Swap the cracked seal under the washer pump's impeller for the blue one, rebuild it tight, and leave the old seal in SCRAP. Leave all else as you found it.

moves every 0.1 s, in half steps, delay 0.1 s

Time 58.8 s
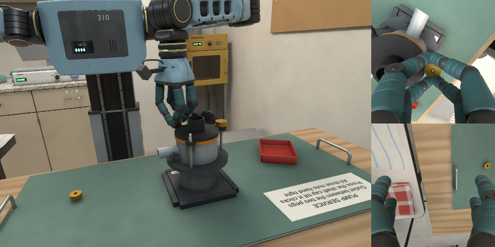C519 R383519359500600500599500517112t519434631i519566631m481566631r481434631e322468406 L491541382500600501416500554000t519501628i519493632m481497630r481503630e539479440

L500498502500362500500
L500498502500362500500e498492498
L500500502500362500500
L500498502500362500500
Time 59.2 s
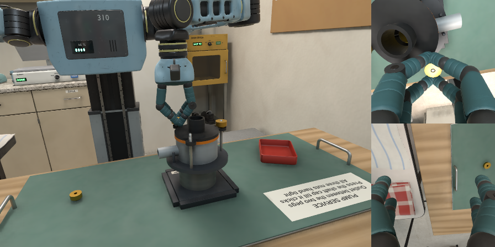C519 R383519359500600500599500517112t519434631i519566631m481566631r481434631e322469406 L491541382500600501401500484000t519501628i519493632m481496630r481504630e539479440

L500498502500362500500
L500500502500362498500m500543457
L498500502500362498500r500457457
L498500502500364500500e497496496
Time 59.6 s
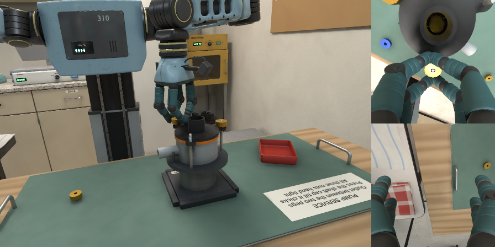C519 R383519359500600500599500517112t519434631i519566631m481566631r481434631e322469406 L491541382500600500455500411000t519501628i519493632m481496631r481504631e539479440

L500500502500364500500m500543456
L500498502500362500500
L499498504500362500500
L498498502500362500500
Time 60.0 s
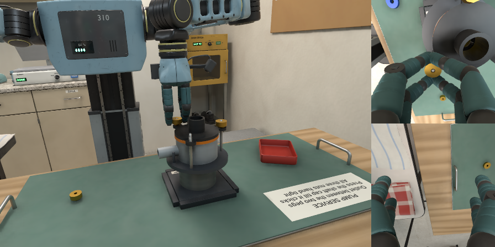C519 R383519359500600500599500517112t519434631i519566631m481566631r481434631e322469406 L491541382500600500535500406000t519501628i519493632m481496631r481504631e539478440

L500500502500362500500e500494500
L500500502500362500500
L500500502500362500500
L500498502500362500500m500542457
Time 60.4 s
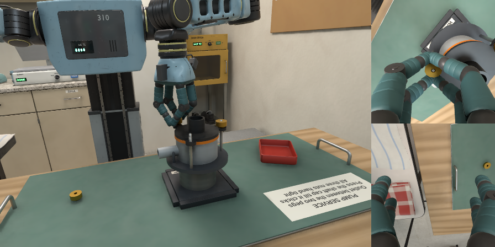C519 R383519359500600500599500517112t519434631i519566631m481566631r481434631e322468406 L491541382500600500589500454000t519501628i519493632m481497630r481503630e539478440

L500498502500362500500e500496500
L500498502500370500500t499473479i500546454m500542458r500459458
L498498502498408500500t499481487i500538469m500534472r500467472
Lt499498498i500515490m500511492r500489492
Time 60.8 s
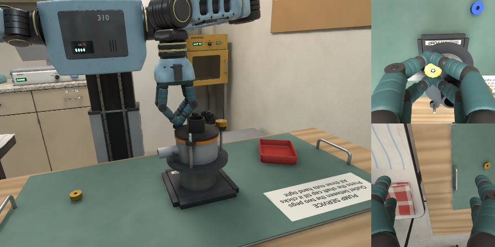C519 R383519359500600500599500517112t519434631i519566631m481566631r481434631e322469406 L491541382500600500591499542000t519501628i519493632m481496630r481503630e539477440

Lt499512503i500495498m500492500r500509500
L501498504t500512503i500493499m500490500r500511501
Lt500510503m500490502r500512503
L501498504500500500500r500509502
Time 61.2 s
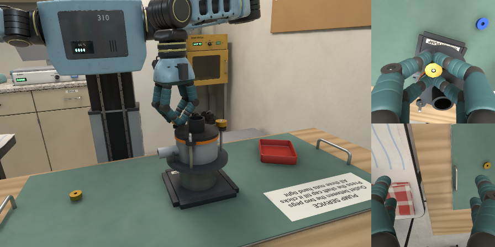C519 R383519359500600500599500517112t519434631i519566631m481566631r481434631e322469406 L491541382500600500585500552006t519511630i519489631m481490630r481509630e539477441

Lr500504501
Lm500499500r500501500
hold
Lr500499500
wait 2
L500500502500546500500
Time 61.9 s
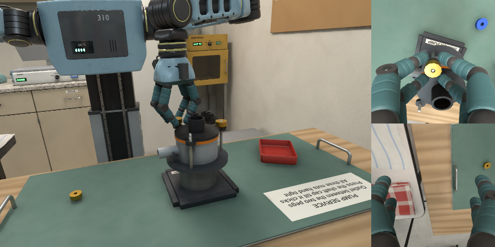C519 R383519359500600500599500517112t519434631i519566631m481566631r481434631e322469406 L491540382500600500585500552012t519514631i519486631m481486631r481514631e539477441

L500500502500592500500
L500500502500626500500e497502496
L500498502500636500500
L498498502500638500500
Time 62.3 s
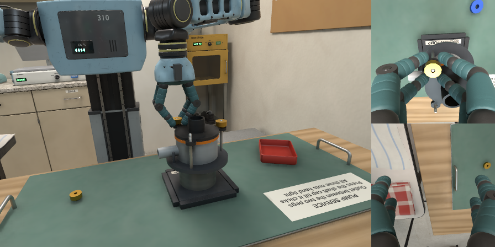C519 R383519359500600500599500517112t519434631i519566631m481566631r481434631e322469406 L491541382500600500600500502012t519514631i519486631m481486631r481514631e539477441

L498498502500638500500
L498500502500638500500e497498496
L500500502500638498500
L500500502500638498500
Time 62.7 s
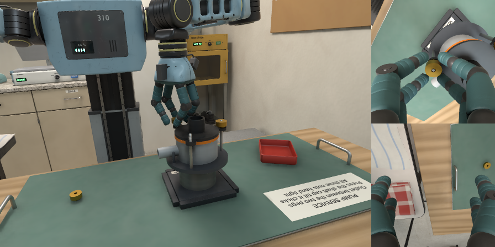C519 R383519359500600500599500517112t519434631i519566631m481566631r481434631e322469406 L491541382500600500569500427012t519514631i519486631m481486631r481514631e539478441

L500498502500638500500
L500498502500636500500
L500498502500636500500
L500500502498638500500e500500500
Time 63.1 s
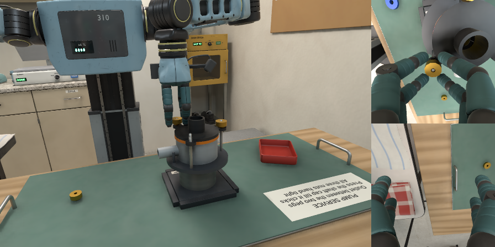C519 R383519359500600500599500517112t519434631i519566631m481566631r481434631e322469406 L491540382500600500492500400012t519514631i519486631m481486631r481514631e539479440

L500500502500638500500
L500500502500638500500
L499498504500638500500
L498498502498638500500
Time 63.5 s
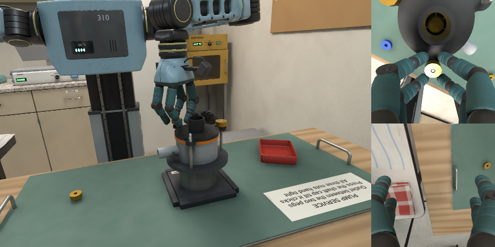C519 R383519359500600500599500517112t519434631i519566631m481566631r481434631e322469406 L491541382500600501421500439012t519514631i519486631m481486631r481514631e539479440

L500498502498638500500e500498500
L500500502500636500500
L500500502500638500500
L500500502500638500500
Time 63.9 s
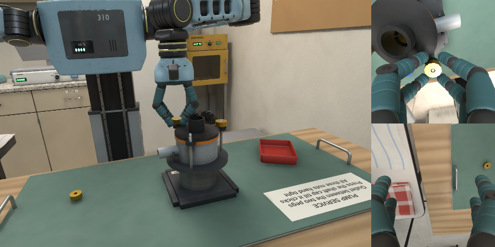C519 R383519359500600500599500517112t519434631i519566631m481566631r481434631e322468406 L491541382500600500402500517012t519514631i519486631m481486631r481514631e539479440

L500500502500638500500t500495500i500505500m500505500r500495500
L500498502500638500500
L498498502500638500500t500494500i500505500m500505500r500495500e500498500
L498498502500638500500t500494500i500505500m500505500r500495500
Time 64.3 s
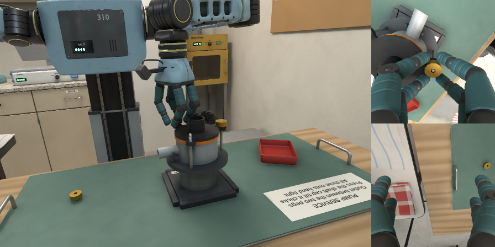C519 R383519359500600500599500517112t519434631i519566631m481566631r481434631e322468406 L491541382500600500447500585004t519510631i519490631m481490631r481510631e539480440

L498500502500636500500t500495500i500505500m500505500r500495500
L500500502500636500500t500499500i500501500m500501500r500498500
L500500502500630500500t500490495i500515493m500514493r500485493e497498496
L500498502500592500500t500494497i500508496m500507497r500492496
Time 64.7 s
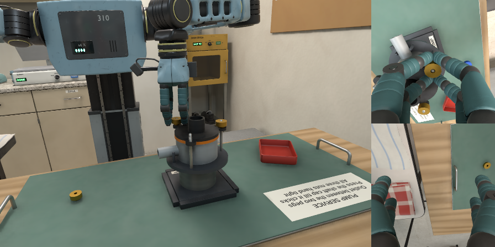C519 R383519359500600500599500517112t519434631i519566631m481566631r481434631e322469406 L491541382500600500526500596000t519506632i519492632m481493631r481507632e539480440

L498498502500540500500t500483491i500524486m500523487r500476486
L498498502500468500500t500473482i500539469m500538470r500462469
L500498502500412500500t500470477i500543461m500541462r500458461
L500498502500378500500t500475482i500537470m500536471r500463470
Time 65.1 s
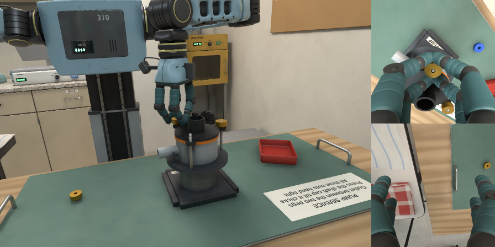C519 R383519359500600500599500517112t519434631i519566631m481566631r481434631e322469406 L491541382500600500548500588000t519504630i519494631m481495630r481505631e539479440

L500498502500366500500t499474482i500539468m500537469r500462468
L498498502498362500500t499472479i500542462m500540463r500459462e500496500
L500498502498362500500t499469476i500544457m500543458r500457457
L501498504500362500500
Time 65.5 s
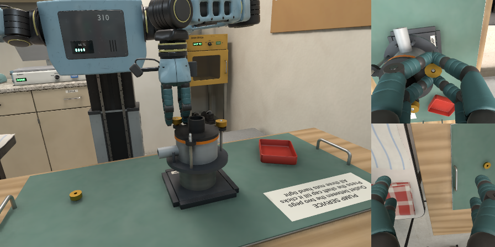C519 R383519359500600500599500517112t519434631i519566631m481566631r481434631e322468406 L491541382500600500473500596000t519503630i519494631m481496630r481505631e539480440

L501498504500362500500
L498498502500362500500m500542458e497498496
L498498502500362500500
L498498502500362500500
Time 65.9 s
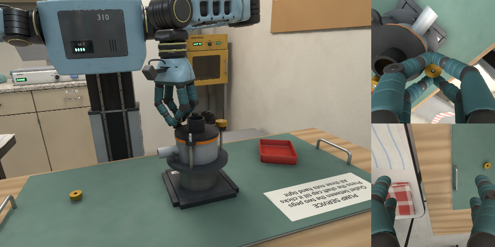C519 R383519359500600500599500517112t519434631i519566631m481566631r481434631e322468406 L491541382500600500407500535000t519503630i519494631m481496630r481505631e539479440

L500498502500362500500e498492498
L500498502500362500500
R498498502 L500498502500362500500
L499498504500362500500
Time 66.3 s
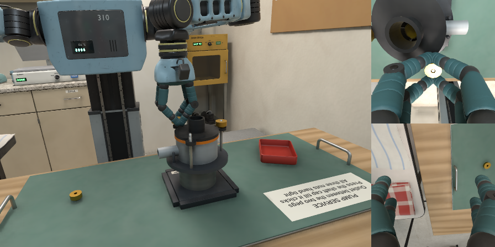C519 R383519359500600500599500517112t519434631i519566631m481566631r481434631e322469406 L491541382500600500411500454000t519503630i519494631m481496630r481505631e539478441

L498498502500362500500
L498498502500362500500
L498498502500362500500e497496496
L498498502500362500500
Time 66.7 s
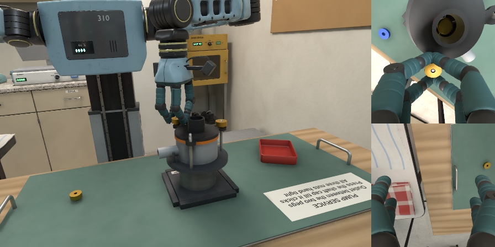C519 R383519359500600500599500517112t519434631i519566631m481566631r481434631e322469406 L491541382500600500464500407000t519503630i519494631m481496630r481505631e539479441

L498498502500362500500
L500500502500362500500
L500500502500362500500e500494500
L500498502500362500500
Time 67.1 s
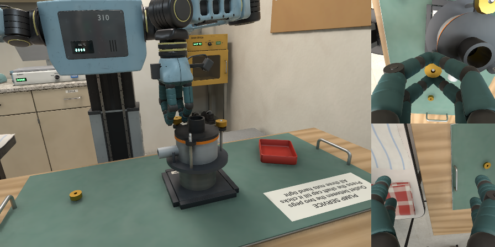C519 R383519359500600500599500517112t519434631i519566631m481566631r481434631e322469406 L491540382500600500545500411000t519503630i519494631m481496630r481505631e539478441

L498498502500364500500
L498498502500362500500
L500498502500362500500
L500498502500362500500e498492498
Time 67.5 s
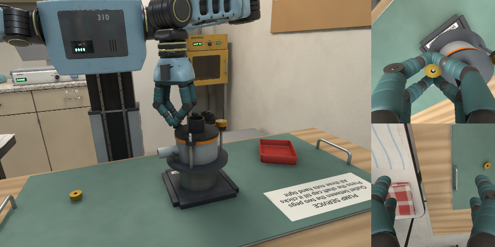C519 R382519359500600500599500517112t519434631i519566631m481566631r481434631e322468406 L491540382500600500599500484000t519503630i519494631m481496630r481505631e539478440

L500498502500370500500
L500498502500408500500
hold
hold
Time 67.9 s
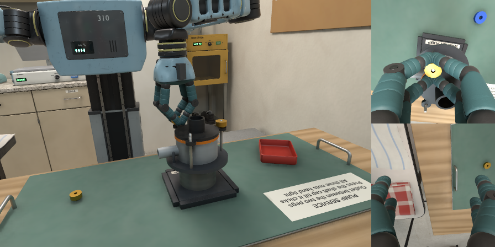C519 R382519359500600500599500517112t519434631i519566631m481566631r481434631e322469406 L491540382501600500586499550000t519503630i519494631m481496630r481505631e539477440

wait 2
Lt500471478i500543461m500541462r500458461
L498498502t500475483i500538469m500536470r500463469
L498494502t500479487i500533477m500531478r500468477
L499488504t500482489i500529480m500527481r500472480
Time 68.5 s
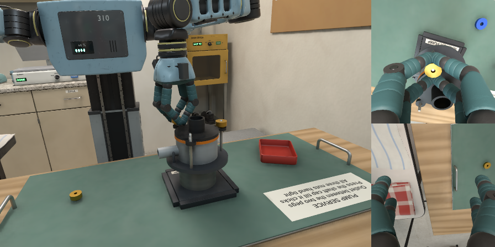C519 R382519359500600500599500517112t519434631i519566631m481566631r481434631e322469406 L491540382501600500585499552000t519503630i519494631m481496630r481505631e539477440

L501482504t500484491i500527483m500525484r500474483
L500476502t500485492i500525485m500523486r500476485
L500472502t500486492i500523486m500522487r500477486
L500472502t500486493i500522487m500521488r500478487
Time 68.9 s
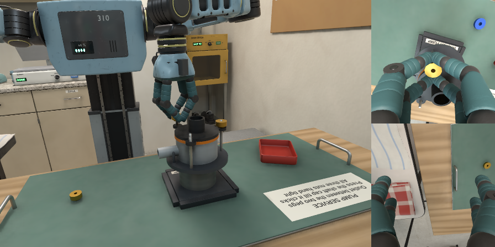C519 R383519359500600500599500517112t519434631i519566631m481566631r481434631e322469406 L491537382500600500585500552000t519504630i519494631m481495630r481505631e539475441

Lt499487493i500522488m500520488r500479488
L500490502i500521488m500519489r500480488
hold
Lt500488494i500520489r500480489
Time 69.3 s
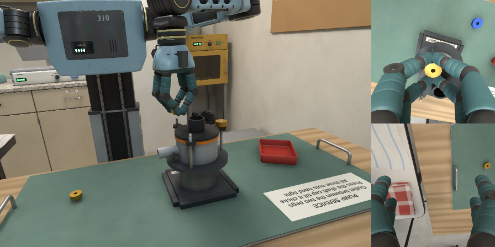C519 R382519359500600500599500517112t519434631i519566631m481566631r481434631e322469406 L491534382500600500585499552000t519504630i519494631m481495631r481505631e539475441

hold
L498496502500502500500m500518490r500481489
L492486503500512500500t500489494i500519490m500517491r500482490
L484476502500528500500i500518490m500516491
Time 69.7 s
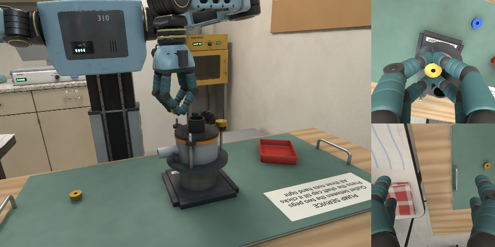C519 R383519359500600500599500517112t519434631i519566631m481566631r481434631e322469406 L491534382500600500586499552000t519504630i519494631m481495631r481505631e539475441

L466478501500562500500t500489495i500518491r500483491
L449488500500592500500i500517491
L437502499500618500500m500516492
L431510498500628500500e470500460
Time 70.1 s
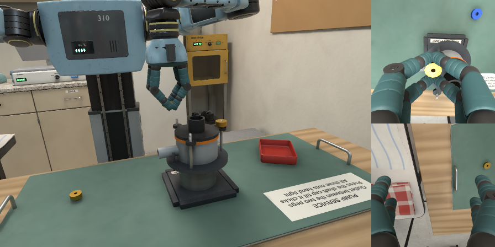C519 R383519359500600500599500517112t519434631i519566631m481566631r481434631e322469406 L484531381501600500599499515000t519504631i519494631m481495631r481505631e536474436

L429526500500634502500t500490495m500515492r500484491e465506457
L427542501500634502500
L427562501500634502500
L429574500498634500500
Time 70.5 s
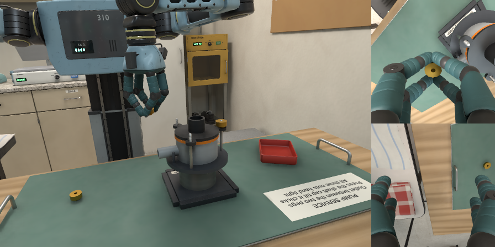C519 R382519359500600500599500517112t519434631i519566631m481566631r481434631e322468406 L472536381500600501579500439000t519504631i519494631m481495631r481505631e530476429

L429582500498636500500
L429584499498636500500
L429584500500636500500e445536458
L429582500500634502500e444534462
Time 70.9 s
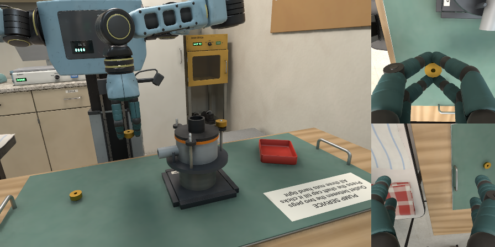C519 R382519359500600500599500517112t519434631i519566631m481566631r481434631e322468406 L459551380500600500509500400000t519504631i519494631m481495631r481505631e521483421

L433580500498628502500
L439576499498618502500
L454572501498592500500
L468566501498564500500
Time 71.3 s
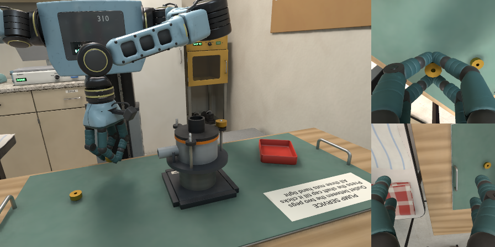C519 R382519359500600500599500517112t519434631i519566631m481566631r481434631e322469406 L448565380500600501438501422000t519504631i519494631m481495631r481505631e511489415

L482552501498536502500
L494540503i500516492r500484492
L500522502t499496497i500510495m500509495r500491495
L502510502498500500500t499506499i500498498m500497498r500503498
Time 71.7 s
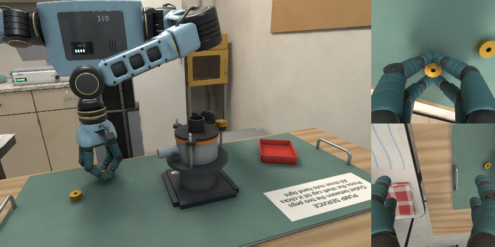C519 R382519359500600500599500517112t519434631i519566631m481566631r481434631e322469406 L444574380500600501422500437000t519504631i519494631m481495631r481506631e508494414

Lt500513500i500490500m500488500r500511500
Lt500512501i500489501m500488501r500511501
Lt500509501i500491501r500510501
Lt500503501i500493501
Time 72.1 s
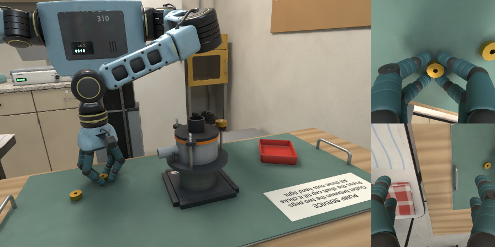C519 R382519359500600500599500517112t519434631i519566631m481566631r481434631e322469406 L444575380500600500422500437014t519516631i519486631m481485631r481514631e508494414

Lt500501500i500495500r500504500
Li500496500
L503502504i500497500r500501500
Li500499500r500499500
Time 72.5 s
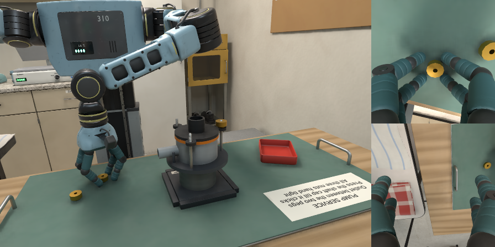C519 R382519359500600500599500517112t519434631i519566631m481566631r481434631e322469406 L444575380500600500422500437021t519518631i519481631m481483631r481519631e508494414

Li500501500
hold
Lm500498500
Lr500499500
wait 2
L502480502i500501500r500499500
L506458501500506500500
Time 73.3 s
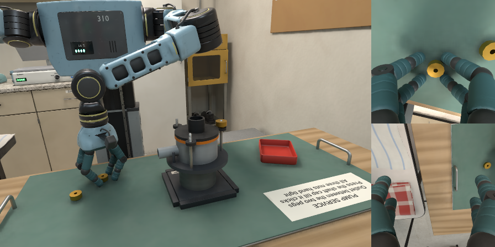C519 R382519359500600500599500517112t519434631i519566631m481566631r481434631e322469406 L445575380500600500422500437020t519518631i519481631m481482631r481518631e508494414

L524428500500524500500
L547412501500546500500m500501500
L569402500500566500500
L581398498500578500500
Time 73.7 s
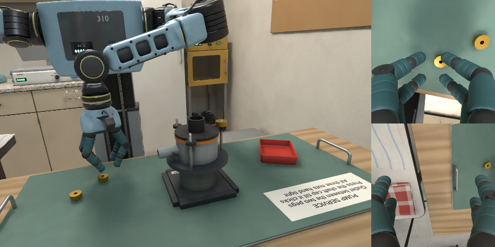C519 R382519359500600500599500517112t519434631i519566631m481566631r481434631e322469406 L451560379500600500410499456020t519518631i519482631m481482631r481517631e515486417

L587398497500584498500
L589396497502586498500
L589396497502588498500r500501500e551456545
L590400497502592500500e548458547
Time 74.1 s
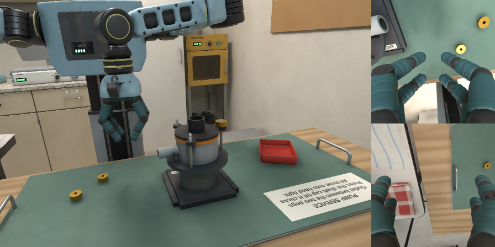C519 R382519359500600500599500517112t519434631i519566631m481566631r481434631e322469406 L466542378500600500400500506020t519518631i519482631m481482631r481517631e526478425

L600420495502602500500
L615446495500614498500
L627470495500624498500
L633488494500630498500
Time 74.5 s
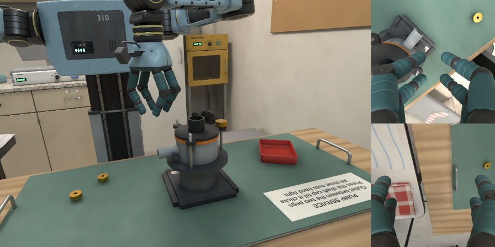C519 R382519359500600500599500517112t519434631i519566631m481566631r481434631e322469406 L485531377500600499425500566020t519518631i519482631m481482631r481518631e535475436

L631496495502628498500
L623498496502622498500
L609498496500608498500
L589500497500590498500
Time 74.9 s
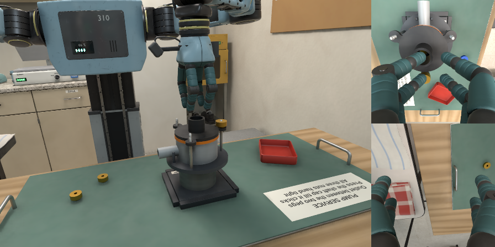C519 R383519359500600500599500517112t519434631i519566631m481566631r481434631e322469406 L506531376499600500489500599020t519518631i519482631m481482631r481518631e542478445

L561510499500564498500e508502515
L536516501500538498500
L516514502500518498500
L504508501
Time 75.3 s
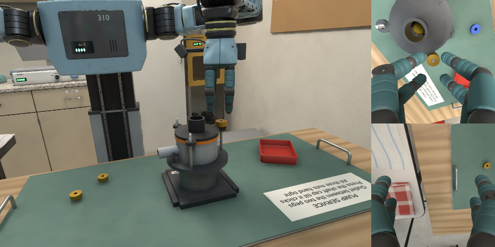C519 R383519359500600500599500517112t519434631i519566631m481566631r481434631e322469406 L515533376500600500519500598020t519518631i519482631m481482631r481518631e543478447

hold
hold
hold
L498516502500506500500t500496500i500504500m500504500r500496500
L498530502500512500500t500492497i500512496m500512496r500488496
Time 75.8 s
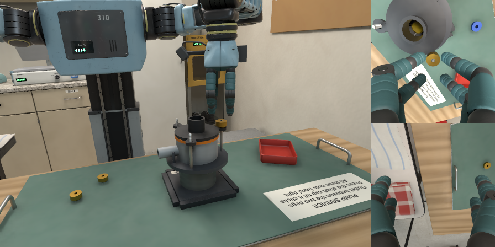C519 R383519359500600500599500517112t519434631i519566631m481566631r481434631e322469406 L515533376500600500519500598019t519518631i519482631m481482631r481518631e543479447

L498536502500512500500t500497500i500503500m500503500r500496500
L498530502t500493498i500512496m500512496r500488496
L498522502t500499502i500500502m500500502r500499502
L500516502t500498502i500501502m500501502r500498502
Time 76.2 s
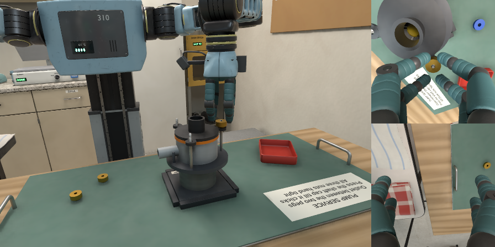C519 R383519359500600500599500517112t519434631i519566631m481566631r481434631e322469406 L515539376500600500525500597003t519511630i519492629m481492629r481509629e543481447

Lt500498501i500500502m500500502r500500502
Lt500495500i500503501m500503501r500497501
Lt500494500i500504500m500504500r500495500
Lt500496499i500505498m500505498r500494498
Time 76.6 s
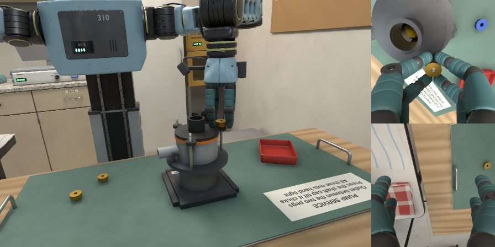C519 R383519359500600500599500517112t519434631i519566631m481566631r481434631e322469406 L515541376500600500525500597000t519508631i519492631m481492631r481507631e543481447

Lt500484491i500525486m500525486r500475485
L498498502500492500500t500475483i500537473m500537473r500464472
L498498502500454500500t500475483i500537471m500537471r500463471
L498498502500410500500
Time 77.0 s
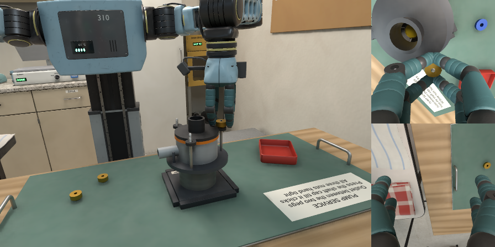C519 R383519359500600500599500517112t519434631i519566631m481566631r481434631e322469406 L515541376500600500522500597000t519503629i519496630m481497630r481503630e543481447

L498498502500378500500t500479486i500533474m500533474r500467474
L498498502500366500500t500476483i500537469m500536469r500463468e497494496
L498498502498362500500t500473480i500540464m500539464r500460463
L498498502498362500500t500470477i500542458m500542458r500457457
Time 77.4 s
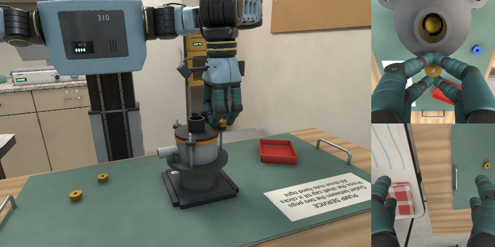C519 R383519359500600500599500517112t519434631i519566631m481566631r481434631e322469406 L515541376500600501453500589000t519504629i519496630m481496630r481504630e543480447

L498498502498362500500r500458458
L498498502500362500500t499470477
L498498502500362500500
L498498502500362500500e497496494
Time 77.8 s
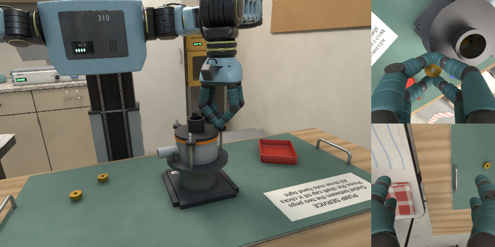C519 R383519359500600500599500517112t519434631i519566631m481566631r481434631e322469406 L515541376500600500403500525000t519502628i519496630m481496630r481503630e543481447

L498500502500362500500
L498498502500362500500i500543457
L498498502500362500500r500457457
L498498502500362500500e497494496
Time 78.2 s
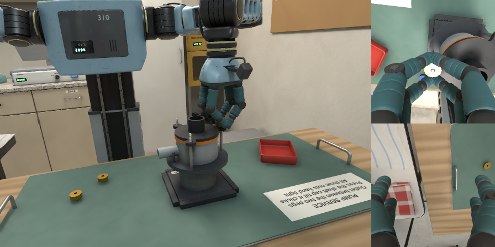C519 R383519359500600500599500517112t519434631i519566631m481566631r481434631e322468406 L515541376500600500417500445000t519502628i519495631m481496630r481504631e543481447

L498500502500362500500i500544456
L498500502500362500500
L498500502500362500500
L498498502500362500500
